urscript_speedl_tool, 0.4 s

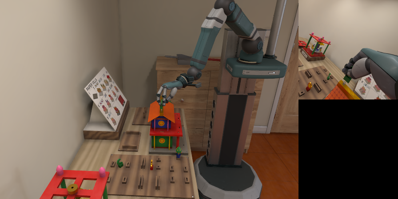R 65 463 960, -38 84 -40, -83 -50 -25, 0, tips 11 45 123, 21 43 123, 5 57 126. Base. Camera 745, 0 42 91, 100 1 0

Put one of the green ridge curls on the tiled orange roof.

speedl(in_tool([0.001, -0.007, 0.008, 0.01, 0.00, 0.00]), a=5)
rq_move(255)
set_thumb([0.000, 0.000, 0.000])
set_index([0.000, 0.000, 0.000])
set_middle([0.000, 0.000, 0.000])
set_base([0.000, 0.000, 0.000])
